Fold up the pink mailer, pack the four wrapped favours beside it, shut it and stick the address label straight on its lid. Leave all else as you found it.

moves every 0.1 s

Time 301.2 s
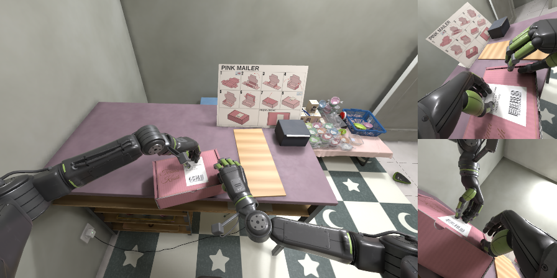C545 R510631344472561574478421558015t515534623i521564625m504564625r488565621l473567609e599607274 L484633354508600499438505422016t512467624i521436626m504436625r487435622l473433609e402589299 E503546

L505512482t504507501
Rt500492502 L505511482t505509501
Rt500491502 L504511482
Rt500490502 L504510482t504510502m500499501
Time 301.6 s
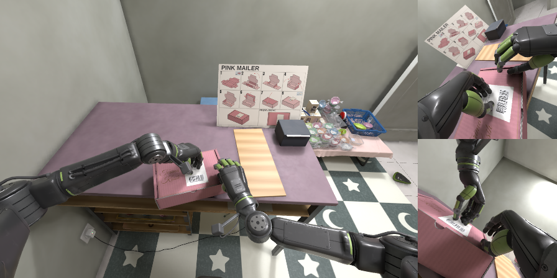C545 R510631344472561574478421557015t515534623i521564625m504564625r488565621l473567609e599607273 L486634347509600500438505422017t514468624i521436626m504436625r487435622l473433609e400591296 E503546

Rt500489502 L504510482t504509502
Rt500488502 L504510482t504509502
Rt500487503 L504509482
R499499502 L504503485
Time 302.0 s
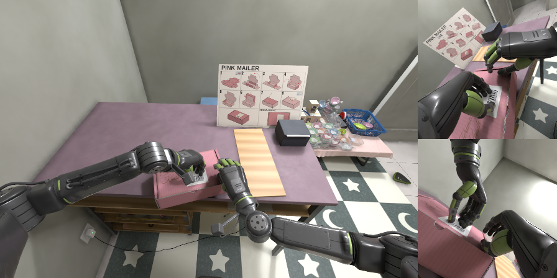C545 R510631344472561574479421557016t515533623i521564625m504564625r488565621l473567609e599607274 L489634340509600500438505422020t516471624i521436626m504436625r487435622l473433609e400593294 E503546

R500484502t500486503e507493501 L501487492
R500476501 L500477498t501505501
R499484501t500499500 L499483501t498497500
Rt500507499 Lt497494499
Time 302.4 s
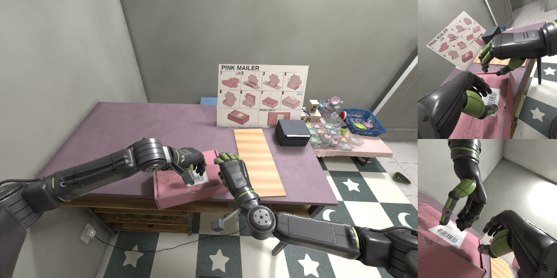C545 R510624343472562574478421558029t515521626i521564625m504564625r488565621l473567609e601604275 L489627337509600499438504422027t518477626i521436626m504435626r487435622l473433609e399591295 E503546

R499501502t500508498
hold
hold
Rt500501500 Lt500499500
L499502503
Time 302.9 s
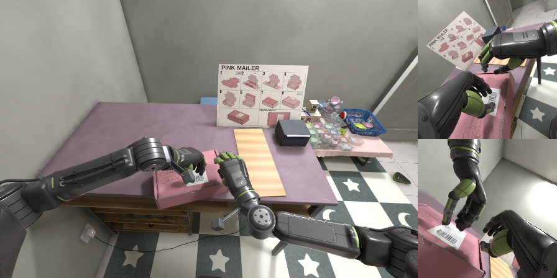C545 R510623344472562574478421558020t515529624i521564625m504564625r488565621l473567609e601604275 L489627337509600499438504422021t515471625i521436626m504435626r487435622l473433609e399591295 E503546

hold
hold
hold
R500503480 L491485504t500509500i500491500m500492500r500491500l500492500
R499505460 L481470505t500521500i500479500m500484500r500481500l499480500e480477497
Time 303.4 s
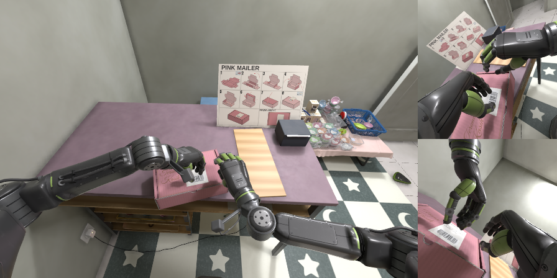C545 R510624340472562574478421558020t515529625i521564625m504564625r488565621l473567609e602605273 L488624337509600499438504422024t515473625i521434626m504433626r487433622l473431610e398589295 E503546

R497505452500501500500 L472470505t500523500i500477500m500479500r501483501l499478499e474473491
R493506455 L466479506m500483499r500486500l500485498
R480512468 L461485507r500491499
R465518480 L458489508
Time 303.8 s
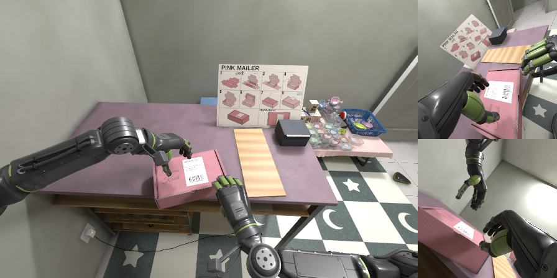C545 R506626322473562574479421558020t515529625i521564625m504564625r488565621l473567609e600611266 L474613339509600499438505422068t515495625i521411626m504411625r487413622l472409608e388579291 E503546

R457521486e460528495 L457490508m500499500
R456522486e458525494 L457490508
R456522486e457523491 L457489508
R456521486e456521489 L460489507
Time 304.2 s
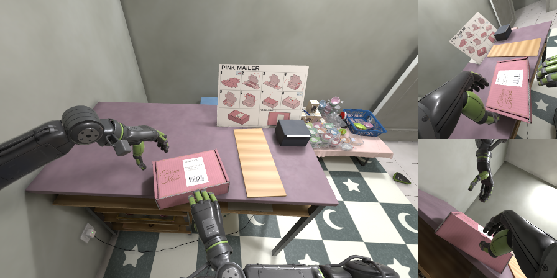C545 R488635315473562574479421558020t515529625i521564625m504564625r488565621l473567609e582621265 L455608342509600499438505422070t515496625i521411626m504410625r487410621l472408608e378571280 E503546

R455521490e455518490 L475494505
R456520495e456513492
R463516502 L499502503
R473512509 L500502503500500501500
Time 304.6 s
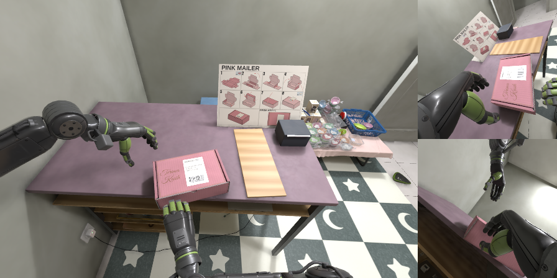C545 R470643313473562574479421558020t515529625i521564625m504564625r488565621l473567609e564626264 L449606342509600499438505422070t515496625i521411626m504410625r487410621l472408608e376569277 E503546

R484508515
R491504519
R495502520
R496501519
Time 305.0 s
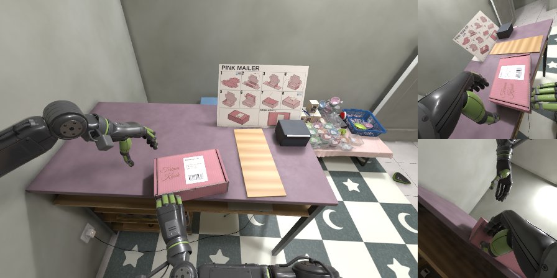C545 R464644320473562574479422558020t515529625i521564625m504564625r488565621l473567609e559626267 L449606342508600499438504422070t515496625i521411626m504410625r487410621l472408608e376569277 E503546

R496502519
R497502519m500501500
R496502519e496497506
R496502519
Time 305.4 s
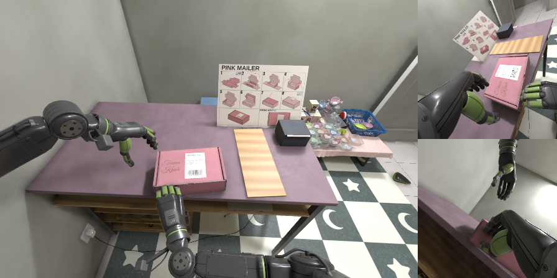C545 R463644328473562574479422558020t515529625i521564625m504564625r488565621l473567609e556624271 L449606342508600499438504422070t515496625i521411626m504410625r487410621l472408608e376569277 E503546

R496501519
R497502516
R499501505r500501501
R501501493
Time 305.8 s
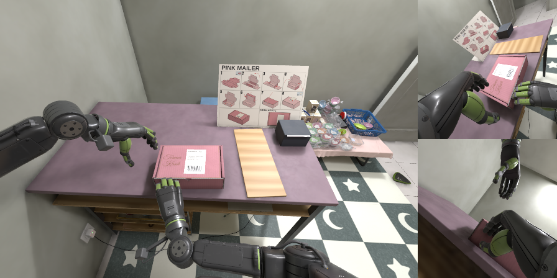C545 R462644333473562574479422558020t515529625i521564625m504565625r488564621l473567609e555623273 L449606342508600499438504422070t515496625i521411626m504410625r487410621l472408608e376569277 E503546

R502501486
R503501487
R502501493
hold
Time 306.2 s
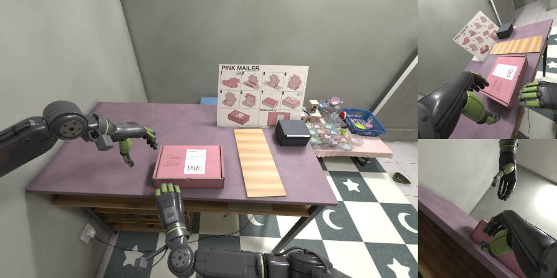C545 R462644328473562574479422558020t515529625i521564625m504565625r488565622l473567609e556624271 L449606342508600499438504422070t515496625i521411626m504410625r487410621l472408608e376569277 E503546

R500502501
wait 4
R501502500
hold
hold
hold
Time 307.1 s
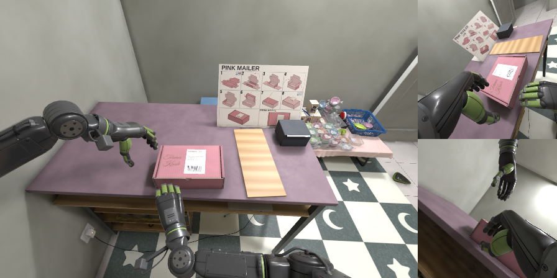C545 R463644327473562574479422558020t515529625i521564625m504565625r488565622l473567609e556624270 L449606342508600499438504422070t515496625i521411626m504410625r487410621l472408608e376569277 E503546

R509487495t500488500i500512500m500511500r500511500l500512500e512501497
R518474490t500476500i500524500m500523500r500523500l499522500
R526472491t500477500i500523500m500521500 L501500502
R531476495m500514500r500513499l501510499
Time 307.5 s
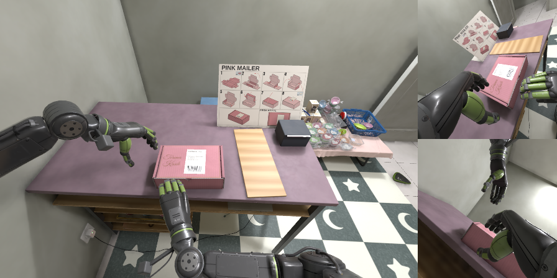C545 R469635324473562574479422558060t515510625i521585626m504584626r488585622l472587610e564624270 L449606342508600499438504422070t515496625i521411626m504410625r487410621l472408608e376569277 E503546

R534478498r500505499l501503499
R535479499i500501500l501503499
R536480500e534492496
R536480500e534490496
